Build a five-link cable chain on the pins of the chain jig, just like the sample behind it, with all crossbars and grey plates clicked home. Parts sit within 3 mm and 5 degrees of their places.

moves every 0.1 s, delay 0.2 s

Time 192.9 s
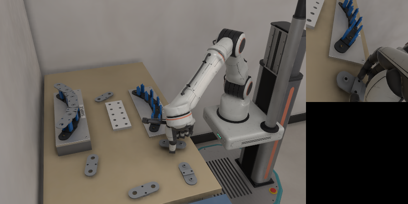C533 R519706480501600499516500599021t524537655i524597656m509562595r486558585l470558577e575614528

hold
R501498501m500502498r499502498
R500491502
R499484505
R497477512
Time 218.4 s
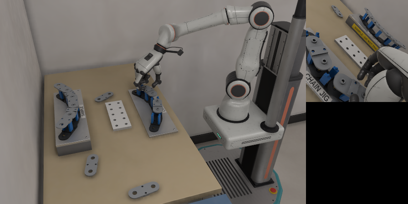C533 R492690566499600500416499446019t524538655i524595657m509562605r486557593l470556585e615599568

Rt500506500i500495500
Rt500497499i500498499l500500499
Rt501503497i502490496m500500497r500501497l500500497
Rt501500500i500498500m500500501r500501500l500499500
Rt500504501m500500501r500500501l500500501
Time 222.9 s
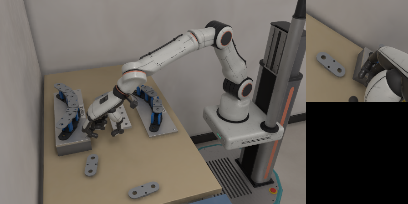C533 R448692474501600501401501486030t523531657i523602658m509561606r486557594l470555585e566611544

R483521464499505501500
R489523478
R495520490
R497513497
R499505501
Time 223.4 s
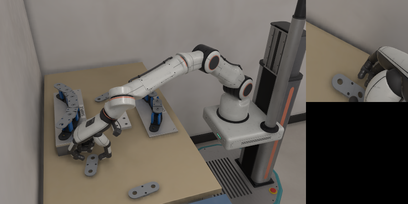C533 R439702454501600500400501495030t523531657i523602658m509561606r486557594l470555585e552630526

R500500502
hold
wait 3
R501498502
hold
hold
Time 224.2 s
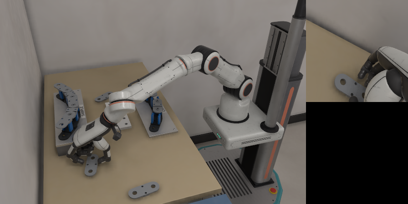C533 R438705454500600500400500495030t523531657i523602658m509561606r486557594l470555585e551631526

hold
R501504501
R501509501499501501500
R501511501
R501508501
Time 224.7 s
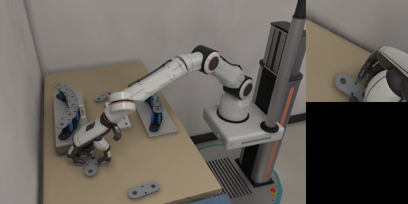C533 R438706454500600499400500496030t523531657i523602658m509561606r486557594l470555585e551631526

R501505502
Ri500501500
hold
Rt500503498i500498498
R500502501t501505498i501495499
hold
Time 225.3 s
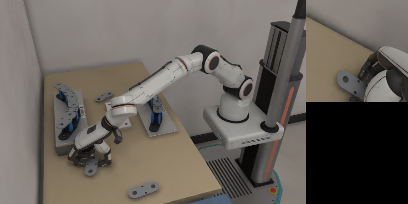C533 R438709454499600499400499496029t523531656i523602658m509561606r486557594l470555585e551631526

Ri500495500
Rt500501500i499500500m500500499
Rt500503499i500498499m500500498r500500498l500500498
Rt500506499i501496499m500499495r500500496l501500496
Rt500506498i501495498r500500496
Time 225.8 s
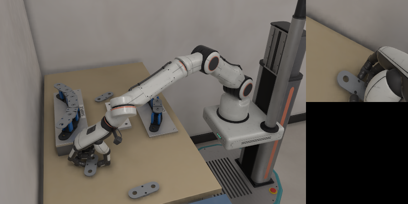C533 R438710454499600499400499496023t524535655i524598656m509561606r486557594l470555585e551631526

R501499501i501495499m500500495r500500496l501501496
R501495501t500506499m500500495r500500496l501501496
R501491501r500500496
R501487501i500494499m500500496r499501496l500501497
R501488502i501494498m500500496r499501496l500501497
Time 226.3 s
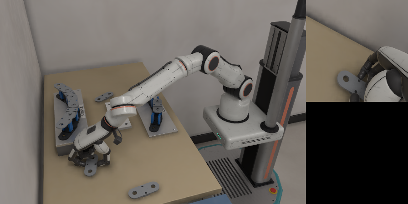C533 R438709454499600499400499496021t524537654i524597656m509561598r486557588l470556579e551631526

hold
R500498501m500500496r500501496l500501497
R500499501
Rm500501497l500501498
R502497502t501506498m500502498r500502498l500501498
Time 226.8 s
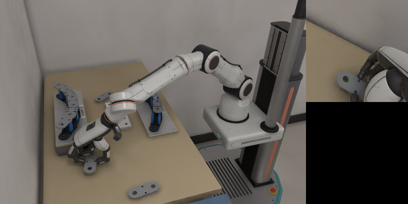C533 R438706454499600499400499496021t524537655i524597656m509561592r486558582l469558574e552630526

R505494505
R510489510500501500500
R518487519500502500500m500501499r499502499
R527487527500504500500
R535487535500505500500
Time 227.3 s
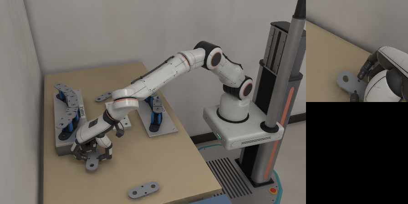C533 R441703457499600499400499497022t524537655i524597656m509563590r486560580l469559572e554627528

R540486539500506499500
R542486542501506499500
R543486544501506499500
R543485543501506498500
R542485543501506498500
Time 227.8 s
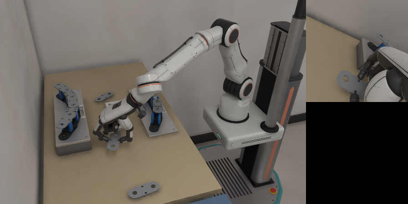C533 R462696477498600498400498507022t524537655i524597656m509564589r485561579l469559572e572609543

R542486543501506498500
R542486543502506498500
R543486543502507498500
R542488542501507498500
R536494537501506498500
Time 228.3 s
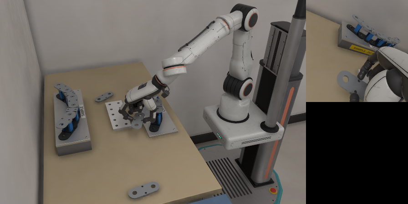C533 R485689500498600498402499519022t524537655i524597656m509564589r485561579l469559572e595599562

R530500531501505498500
R520508520
R510511510
R503508504
R501502501
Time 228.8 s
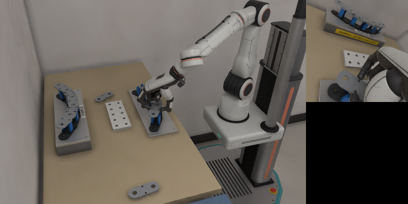C533 R501689516499600497404499527022t524537655i524597656m509564589r485561579l469559572e612599576

hold
hold
hold
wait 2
R499500500
hold
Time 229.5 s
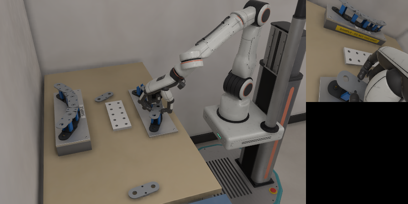C533 R502690516500600498404500527022t524537655i524597656m509564589r485561579l469559572e612599576

hold
hold
R501502501
R500504502500499499500
R500504502
R500504501
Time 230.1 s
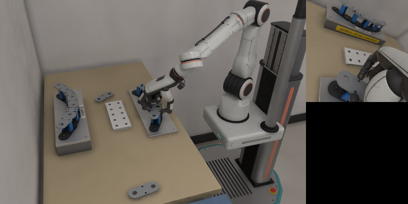C533 R501691516500600498404500527022t524537655i524597656m509564589r485561579l469559572e612599576

R501504501
R501504501
hold
hold
hold
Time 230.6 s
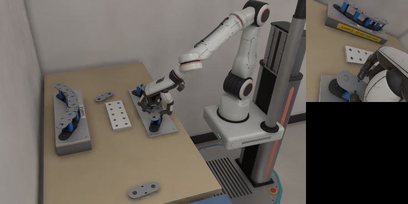C533 R501693516501600498403501526022t524537655i524597656m509564589r485561579l469559572e611599575

Rt500503499i500497499
Rt500499500i500499500
Ri500501500
Rt500498500i500502500
Rt500498500i500502500
Rt500497500i500503501
R500500500t499497501i499503503
Rt499497502i499502502m500499503r500499502l500499502
Rm500499508
Rm500497511r500497508l501497507
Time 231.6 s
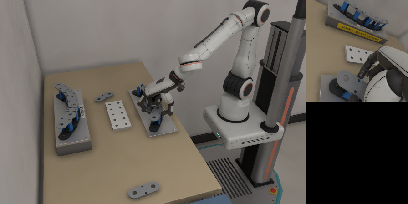C533 R501694516501600498403501526029t524533655i524601657m509564589r485561579l469559572e611599575

Rm500498510r500498505l501498505
Rm500500508r500498509l501498508
R500498501r500499507
R500494501m500501503r500499506l501499505
R500491501500500501500r500500503
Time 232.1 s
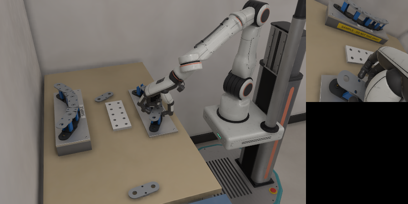C533 R501694516501600498403501526030t523531657i523602658m509561602r486558587l469556579e611599575

R500491501l501500502
R500494501501501500500r500500501
R499497501
hold
R500499501m500500501
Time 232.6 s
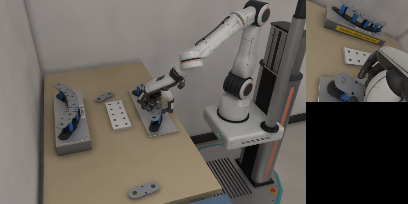C533 R501690516500600499404500526030t523531657i523602658m509562605r486557594l470555585e612599576

Rt501506498i501495498
Rt501511498i501489498
Rt501511498i501489499
Ri501490500
Rt500507500
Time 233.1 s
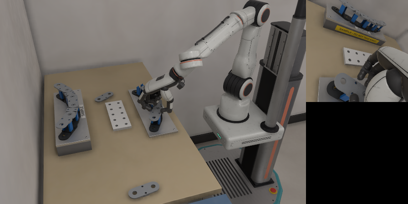C533 R501690516500600499404500527019t524538655i524595657m509562606r486557594l470555585e612599576

Rt500506500i501494500
Rt500500499i501495498m500500499r500500499l500500499
Rt500496500i500498500m499500500r500499500l501500500
Rt500501500r500500501l501500500
Rt501505498i501496498m500500499r500500499l500500499
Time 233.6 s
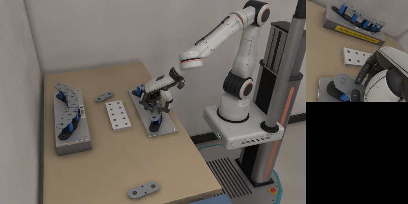C533 R501690516500600499404500527007t524546654i526585656m509562605r486557593l470555584e612599576

Rt501514495i502488494m500500496r500500496l500500497
Rt500501500i500499500m500500501r500501500l500500501
R501501501t500498502i499504502m500500502r500500501l500500501
R501505501
R501507501r500500501
